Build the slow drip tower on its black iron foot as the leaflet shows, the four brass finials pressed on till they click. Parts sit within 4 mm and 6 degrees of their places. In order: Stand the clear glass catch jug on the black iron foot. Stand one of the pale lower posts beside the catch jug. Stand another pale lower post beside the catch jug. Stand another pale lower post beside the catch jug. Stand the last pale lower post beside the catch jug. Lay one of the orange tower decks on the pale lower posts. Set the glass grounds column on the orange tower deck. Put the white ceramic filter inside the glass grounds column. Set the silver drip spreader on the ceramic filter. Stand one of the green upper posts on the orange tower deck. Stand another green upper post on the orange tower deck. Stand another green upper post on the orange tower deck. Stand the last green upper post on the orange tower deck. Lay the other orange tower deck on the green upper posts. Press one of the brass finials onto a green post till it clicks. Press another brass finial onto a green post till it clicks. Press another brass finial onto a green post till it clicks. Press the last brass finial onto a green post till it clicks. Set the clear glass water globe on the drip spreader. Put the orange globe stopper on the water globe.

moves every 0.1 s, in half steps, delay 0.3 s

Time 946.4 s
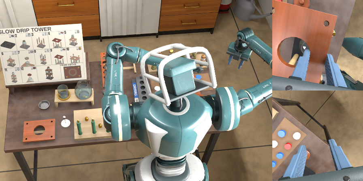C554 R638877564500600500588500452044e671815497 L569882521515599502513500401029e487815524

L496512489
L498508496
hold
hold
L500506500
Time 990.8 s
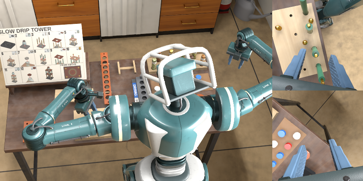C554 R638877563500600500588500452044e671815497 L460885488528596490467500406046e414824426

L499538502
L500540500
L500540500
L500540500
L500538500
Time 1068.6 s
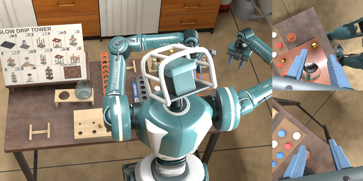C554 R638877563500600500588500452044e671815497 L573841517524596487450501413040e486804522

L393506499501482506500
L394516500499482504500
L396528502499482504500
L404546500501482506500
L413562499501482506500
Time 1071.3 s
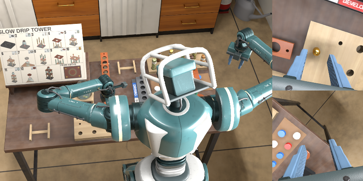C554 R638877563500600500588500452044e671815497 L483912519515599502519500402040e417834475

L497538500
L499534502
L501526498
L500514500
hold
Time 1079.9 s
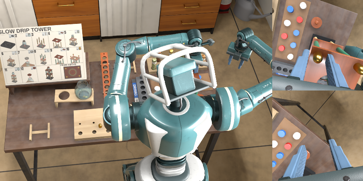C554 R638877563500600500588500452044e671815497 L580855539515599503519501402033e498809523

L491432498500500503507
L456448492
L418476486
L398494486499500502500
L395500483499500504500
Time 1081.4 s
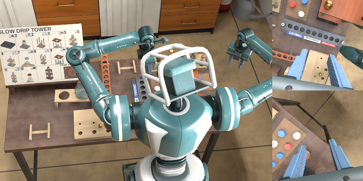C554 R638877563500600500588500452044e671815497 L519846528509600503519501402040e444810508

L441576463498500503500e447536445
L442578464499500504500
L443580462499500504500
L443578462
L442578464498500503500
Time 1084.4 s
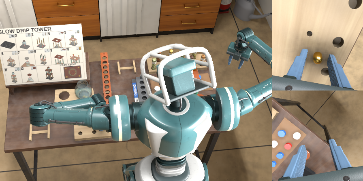C554 R638877563500600500588500452044e671815497 L466923497500600500518500402040e413834457

hold
hold
hold
hold
L500498500
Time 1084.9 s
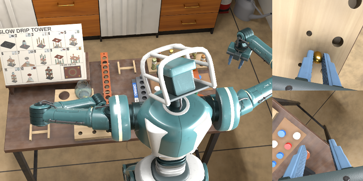C554 R638877563500600500588500452044e671815497 L466923497500600500518500402017e413834457

L500488500
L500472503
L510450510
L522430517
L534418525
L541412531
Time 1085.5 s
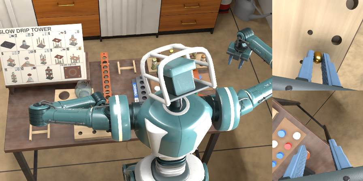C554 R638877563500600500588500452044e671815497 L467916498500600500518500402017e412832456

L543412533
L545412534
L545412534e517478568
L547414533e520474570
Re500502500 L558420529e530472580
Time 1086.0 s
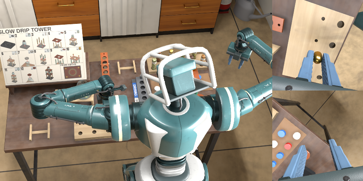C554 R638877563500600500588500452044e671815497 L477894505500600500518500402017e414830464

L569426525
L580434517
L588444509
L595456504
L597462501
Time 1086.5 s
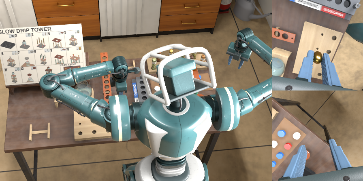C554 R638877564500600500588500452044e671815497 L496870513499600500519500402017e425821491

L598464499e587466573
L598462499e590464563
L598462499e595466554
L598464499e595468544
L593466500500500497500
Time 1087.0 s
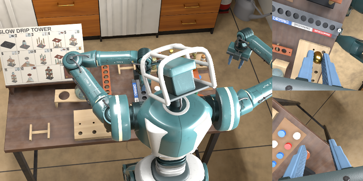C554 R638877563500600500588500452044e671815497 L523858513499600500519500402017e449813513

L581470499
L556478499
L533488500
L516494499
hold
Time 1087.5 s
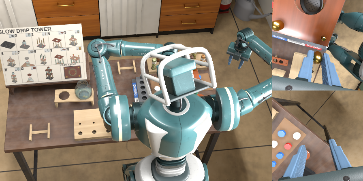C554 R638877563500600500588500452044e671815497 L546850512500600500519500402017e472805520

hold
hold
L510502503
L519504504502500501500
L519508504
L512510504
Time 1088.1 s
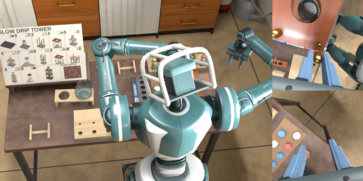C554 R638877563500600500588500452044e671815497 L548849512500600500519500402017e474805521

L503508502
hold
L500500500
hold
hold
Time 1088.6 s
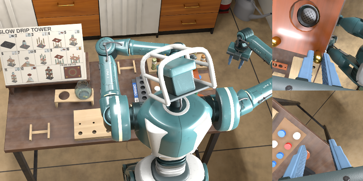C554 R638877563500600500588500452044e671815497 L552851513500600501519501402017e478805521

L500504500
L501510498
L501512498
L500512500
L500512500
L500512500
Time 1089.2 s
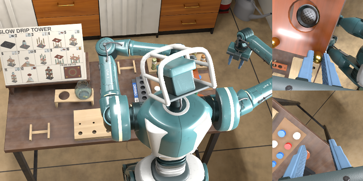C554 R638877563500600500588500452044e671815497 L552853513500600501519501402017e478806522

L500508500
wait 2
L500510500
L500514500
L500520500
L499522502
L497520500
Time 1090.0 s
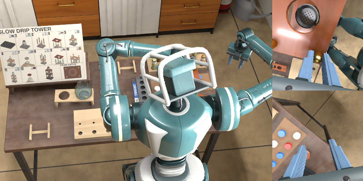C554 R638876563500600500588500452044e671815497 L552855513500600501519501402017e478807522

L498518499
hold
hold
L498508499
L497502500
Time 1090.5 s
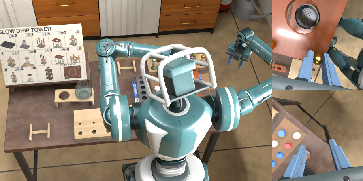C554 R638877563500600500588500452044e671815497 L552856513500600501519501402017e478808522

L499496502
L500492500
hold
hold
hold
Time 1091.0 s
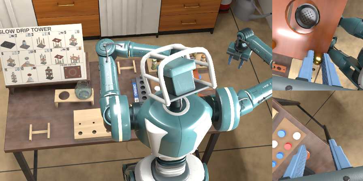C554 R638877563500600500588500452044e671815497 L552856513500600501519501402017e478808522

L500502500
L500506500500500500517
hold
hold
hold
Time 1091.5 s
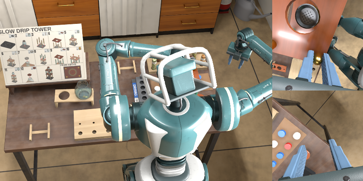C554 R638877563500600500588500452044e671815497 L552856513500600501519501402017e478808522

hold
hold
L500488500
L500470500
L500444500
L492430501500500500540
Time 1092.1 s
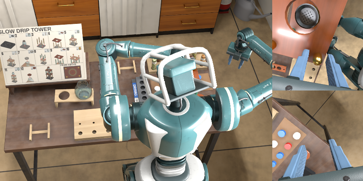C554 R638877563500600500588500452044e671815497 L552856513500600501519501402034e478807522

L457462510500500497540
L420506520501500496540
L403532522501500496537
L403538522
L405540523501500498500
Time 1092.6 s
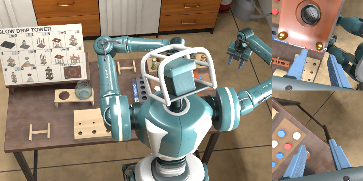C554 R638877563500600500588500452044e671815497 L548844514501600501519501402044e474802520

L405540523501500496500
L402540524
L402540524501500498500
L405540523501500498500
L405538523500500497500e431524425
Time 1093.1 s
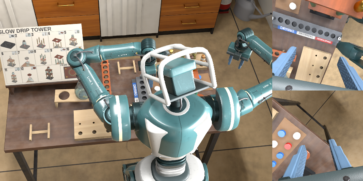C554 R638877563500600500588500452044e671815497 L519855521506600501519500402081e441816507

L403540522500500497500e441518423
L403540522501500498500
L405540523502500497500
L405538523
L402538524501500498500
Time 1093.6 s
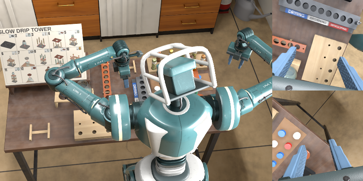C554 R638877563500600500588500452044e671814497 L494865528508600501518500402081e425822491

L404538525501500496500
L405540523
L405540523501500498500
L409536521502500497500
L421532518
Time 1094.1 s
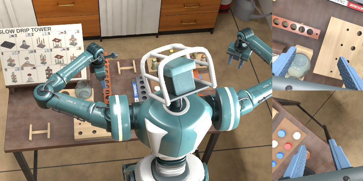C554 R638877563500600500588500452044e671815497 L465877535512599502518500402081e415827471

L444524515
L466514509500500500500
L485506504
hold
hold
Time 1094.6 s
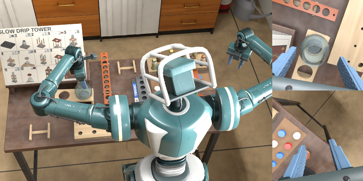C554 R638877563500600500588500452044e671815497 L444885540514599503518500402081e414828467

hold
L500510500
L498524499
L500534497
L501536498
L502534501
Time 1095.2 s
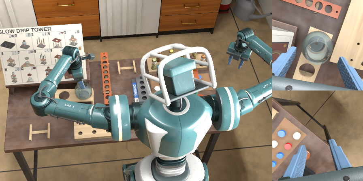C554 R638877563500600500588500452044e671815497 L443887541514599503518500402081e414829467

L502526501
L500514500
hold
L500500500
hold
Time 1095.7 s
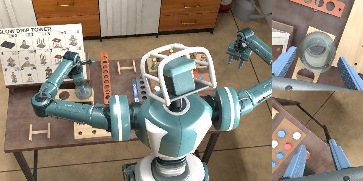C554 R638877563500600500588500452044e671815497 L443896540514599503518500402081e415831467

L500500500500498500460
L500500500500500500460
L500500500500500500460
L500500500500500500460
L500500500500500500460
L500500500500500500490
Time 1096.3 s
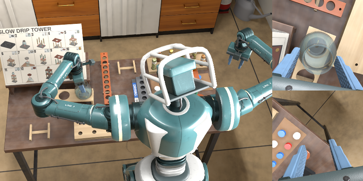C554 R638877563500600500588500452044e671815497 L443896540514599503519500402059e415831467

L500498500500500500490
L500486500500500500490e498490499
L500468500e499484502
L500440500
L506418499
L530412493
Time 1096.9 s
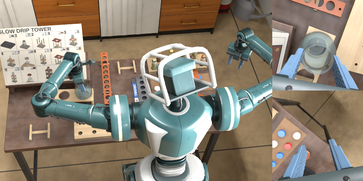C554 R638877564500600500588500452044e671815497 L443895540514599503519500402055e414830467

L556420485
L574428481
L583432480
L587436478498498499500
L587436478
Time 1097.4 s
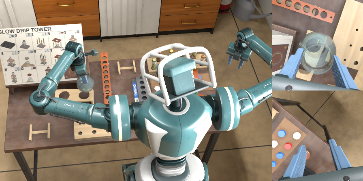C554 R638877563500600500588500452044e671815497 L451873538514599503519500402055e414825468

Re499500502 L587436478e514476541
L586434479e518472546
L586436479e526470555
L586436479e529466554
L586436479501498498500
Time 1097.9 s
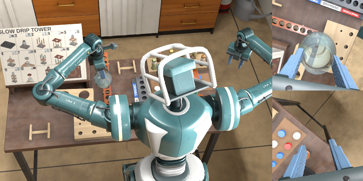C554 R638877563500600500588500452044e671815497 L475855532514599503520500402055e418819479

L586434479
L586434479
L586436479
L586436479
L587438481
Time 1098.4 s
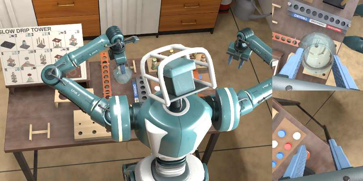C554 R638877563500600500588500452044e671815497 L499837525515599503521500402055e430808495

L594448486500498500500
L599460492
L604476501
L606492510
L605506517500500497500e590478530
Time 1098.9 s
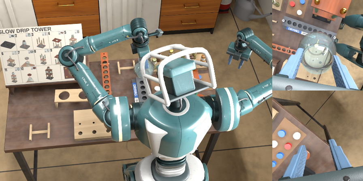C554 R638877563500600500588500452044e671815497 L524821520514599503522500402055e451794508

L604516521
L598520524501498498500
L586518522
L562512517
L537508511
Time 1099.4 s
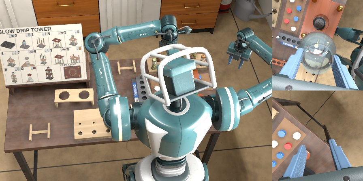C554 R638877563500600500588500452044e671815497 L551821522514599503522500402055e471789515

L514504505
L503500502
hold
hold
L498502499499500502500
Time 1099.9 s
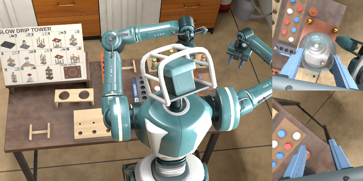C554 R638877563500600500588500452044e671815497 L566824526515599504523500403055e485789517

L498506496500500503500
L500508497
L500508500
L500512500
L500518500
L500526500
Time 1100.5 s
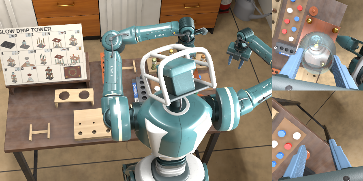C554 R638877563500600500588500452044e671815497 L566825525513599504523501403055e486790517

L498532499
L498532499
L500532500
L500524500
L500516500
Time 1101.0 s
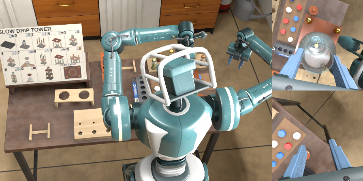C554 R638877563500600500588500452044e671815497 L566832526514599504523501403055e485792518

L500508500
hold
hold
L500504500500500500517
hold
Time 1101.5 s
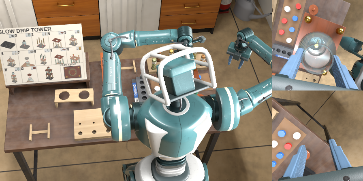C554 R638877563500600500588500452044e671815497 L566837526514599504523501403055e484795519

hold
hold
hold
hold
R494506495 L500486500
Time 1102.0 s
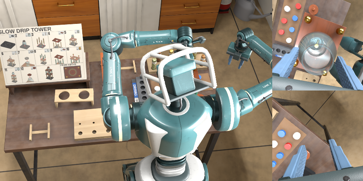C554 R638877563500600500588500452044e671815497 L566838526514599504523501403072e484795519

R483514490499498502500 L500468500
R466526479496496502500 L496446499
R450538473496494502500 L484432498
R439548464493492502500 L446452492
R432554461492492504500 L410484487
R429556459493492502500 L392500484
